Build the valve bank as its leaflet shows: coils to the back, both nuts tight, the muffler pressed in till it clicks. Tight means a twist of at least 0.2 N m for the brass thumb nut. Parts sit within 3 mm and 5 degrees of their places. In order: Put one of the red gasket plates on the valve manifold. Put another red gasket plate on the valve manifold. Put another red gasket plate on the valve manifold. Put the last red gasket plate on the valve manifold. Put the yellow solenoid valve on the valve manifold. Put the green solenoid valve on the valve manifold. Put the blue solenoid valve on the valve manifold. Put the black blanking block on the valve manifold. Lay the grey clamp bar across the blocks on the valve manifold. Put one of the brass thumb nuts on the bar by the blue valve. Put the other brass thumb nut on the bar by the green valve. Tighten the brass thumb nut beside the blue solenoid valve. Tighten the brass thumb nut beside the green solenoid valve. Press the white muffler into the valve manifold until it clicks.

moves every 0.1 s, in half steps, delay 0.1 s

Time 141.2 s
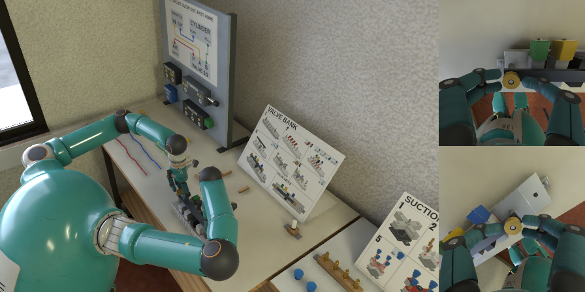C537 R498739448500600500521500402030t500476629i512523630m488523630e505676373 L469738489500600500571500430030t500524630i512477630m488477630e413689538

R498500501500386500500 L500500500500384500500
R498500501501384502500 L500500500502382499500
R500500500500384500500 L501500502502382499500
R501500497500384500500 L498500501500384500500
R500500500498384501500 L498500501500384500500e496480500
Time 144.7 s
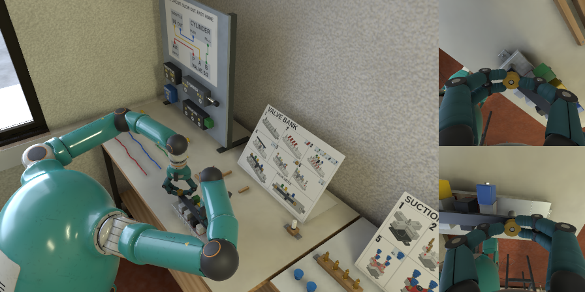C537 R498739448500600500553500415017t500481629i512513630m488516631e505676373 L469738489500600500591500459016t500518629i512485630m488485630e413688538

R494500501502614499500 L499500498498616501500
R495500503502614499500 L499500498498616501500
R495500503500614500500 L500500500500614500500
R495500503500614500500 L500500500500614500500
R496500504502614499500 L500500500498616501500
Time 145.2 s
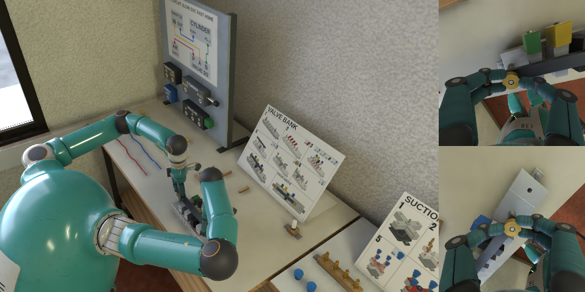C537 R498739447500600499452499412017t500481629i512513630m488516631e504675373 L469738489500600500508500400016t500518629i512485630m488485630e413691538

R496500504502614499500 L500500500498616501500
R496500504502614499500 L500500500498614501500
R498500505502616499500e508514503 L500500500500616500500
R498500505500614500500 L500500500500616500500
R498500505500616500500 L500500500498616501500
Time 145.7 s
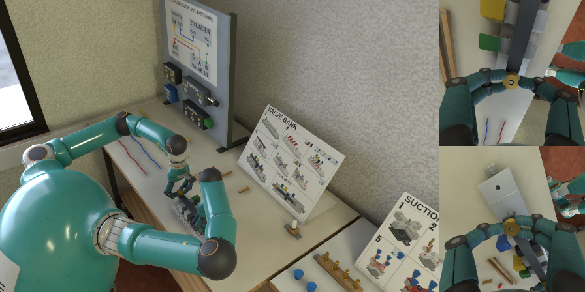C537 R498739447500600500400500499017t500480629i512513630m488515631e504675373 L468738489500600500416500446016t500518629i512485630m488485630e413693538

R500500504500616500500 L500500500498616501500
R500500504502614499500 L500500500500616500500
R500500504501612497500 L500500500501614502500
R502500504500576500500 L502500499501578502500
R502500504500532500500 L501500497500532500500
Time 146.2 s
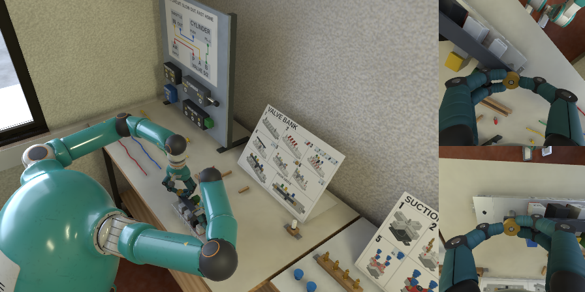C537 R497739447500600500448500585017t500480629i512513630m488514631e505675373 L468738489500600500410500545016t500518629i512485630m488485630e413694538

L499500498
hold
R500500500500500500500
hold
hold
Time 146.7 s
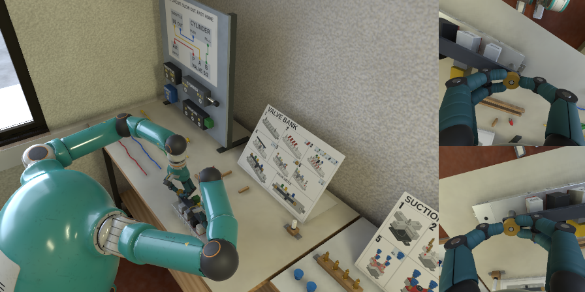C537 R497739447500600500455500589017t500480629i512513630m488514631e505675373 L469738489501600500414500551016t500518629i512485630m488485630e413694538

hold
Ri500496498 Lm500505497
R501500502500498500500t500503499i500498499m500497499 Lt500497499i500502499m500503499
R501500502501494502500t500499500i500501500m500500501 L499500498500496500500t500501500i500499500m500500501
R503498501501488502500t500498500i500502500m500502500 L499500498500488500500t500502500i500498500m500498500
R503500501500476500500t500498500i500503500m500503500 L499500498500474500500t500503500i500497500m500497500
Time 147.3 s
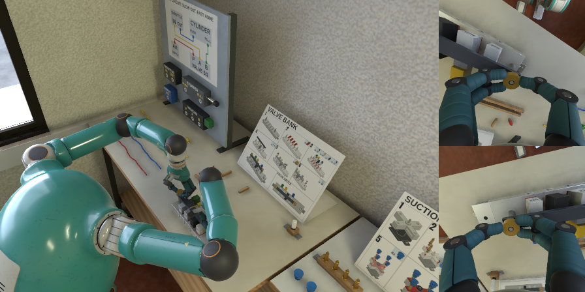C537 R498739447500600500450500587019t500478629i512514630m488515631e505675373 L469738489501600500412500548019t500520629i512484630m488484631e413694538

R501500502500440500500t500496500i500504500m500504500 L500500500500438500500t500504500i500496500m500496499
R500500500500406500500t500495500i500509500m500508500 L500500500500404500500t500505500i500494500m500493500
R500500500500388500500t500497500 L500500500500386500500t500502500
R500500500500384500500t500501500i500505500 L500500500500384500500m500497500
R500500500500384500500 L500500500502384499500
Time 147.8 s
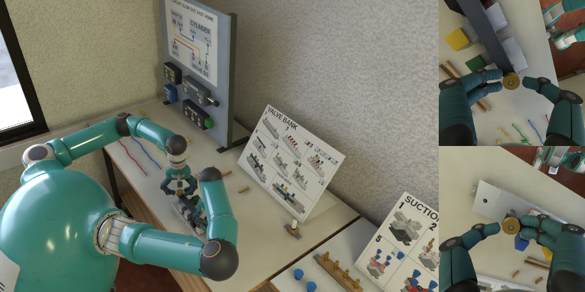C537 R498739448500600500402500522032t500474629i512523630m488523631e505676373 L468738489500600500406500467030t500524629i512478630m488477631e413693538

R500500500500384500500 L500500500502384499500
R500500500498384501500 L500500500502382499500
R500500500498384501500 L501500502500382500500
R500500500500384500500 L501500502499384498500
R500500500500384500500 L500500500502384499500
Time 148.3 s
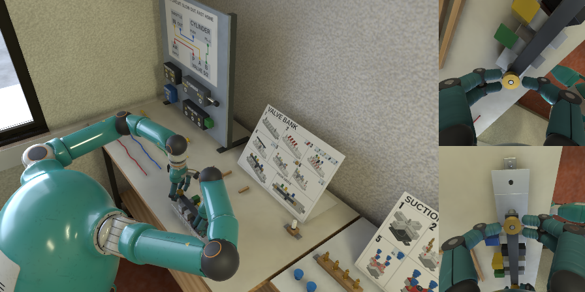C537 R498739448500600500434500425030t500476629i512523630m488523631e505676373 L469738489500600500485500401029t500524629i512477630m488477631e413691538

R500500500500384500500 L499500498502382499500
R500500500500386500500 L501500497500384500500
R500500500500384500500 L502500499499384498500
R498500501500384500500 L501500502502384499500
R498500501498386501500 L501500502502384499500
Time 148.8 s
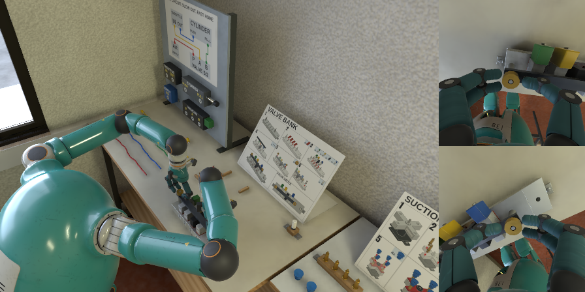C537 R498739448500600500536500407030t500476629i512523630m488523631e505676373 L469738489500600500581500441029t500524629i512477630m488477631e413689538

R500500500498386501500 L500500500502384499500
R500500500501384502500 L500500500500384500500
R499500498501384502500 L500500500500384500500
R499500498500384500500 L500500500502382499500
R500500500500384500500 L500500500502382499500
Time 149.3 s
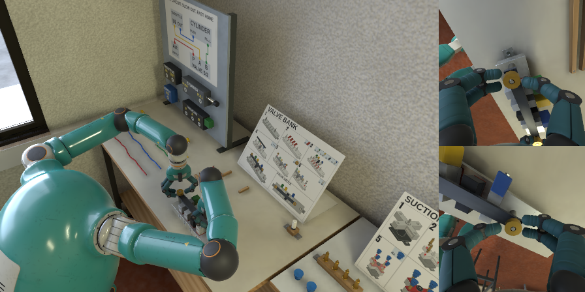C537 R497739448500600500599500487030t500476629i512523630m488524631e505675373 L469738489500600500590500544029t500524629i512477630m488477631e412687537

R500500500500384500500 L498500501499384498500
R500500500500384500500 L499500503499384498500
R500500500500384500500 L499500503502382499500e498478496
R502500499500384500500 L500500500502382499500
R502500499500386500500 L500500500500386500500
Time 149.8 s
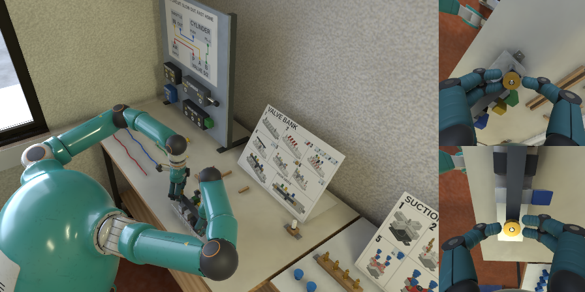C537 R498739448500600500559500581030t500476629i512523630m488523631e504675373 L469738489500600500503500600029t500524629i512477630m488477631e411682537

R500500500498392501500 L500498500500392500500
R500500500498432501500 L500500500500432500500
hold
R500500500500496500500 L500500500500496500500
hold
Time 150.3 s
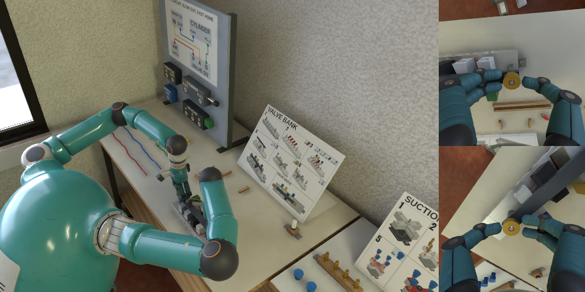C537 R498739448500600500510500599030t500476629i512523630m488523631e505676373 L469738489500600500452500588029t500524629i512477630m488477631e411681537

hold
R500500500500502500500t500506500i500496500m500495499 L500500500500502500500t500494500i500504500m500504500
R500500500500506500500t500507500i500495500 L500500500500504500500i500505500m500505500
R500500500500506500500m500495500 L500500500500506500500t500494500m500505500
R500500500500506500500t500499500i500495500m500495500 L500500500500506500500t500502500i500505500m500505500
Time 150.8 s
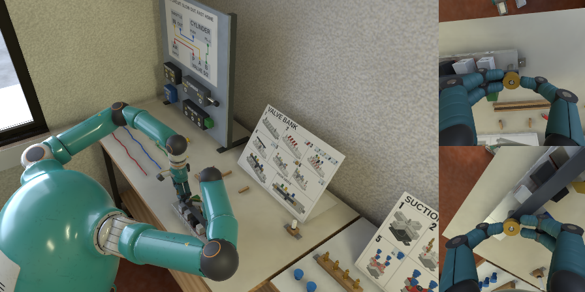C537 R498739447500600500513500599022t500480630i512519630m488519630e505676373 L469738489500600500455500589021t500520630i512481630m488481631e411681537

R501500502502506499500i500495500m500495500 L500500500500508500500i500505500m500505500
R501500502500508500500i500495500m500495500 L500500500500510500500i500505500m500505500
R500500500500516500500i500495500m500495500 L500500500500516500500t500498499i500501499m500501499
R500500500500528500500t500503499i500499499m500498499 L501500502500528500500t500492496i500504497m500504497
R499500498500560500500t500509496i500496497m500495497 L499500503500560500500t500488494i500508495m500508495
